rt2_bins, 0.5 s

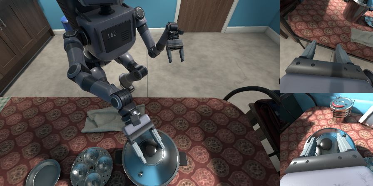R 784 -357 719, 83 -12 -54, -13 -99 1, 68. L 507 156 685, 66 -48 -58, -58 -82 1, 65. Camera 873 -477 1211, -48 42 -77, 69 73 -3

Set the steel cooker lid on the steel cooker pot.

0 103 132 158 128 128 128 70 128 128 128 128 128 128 78
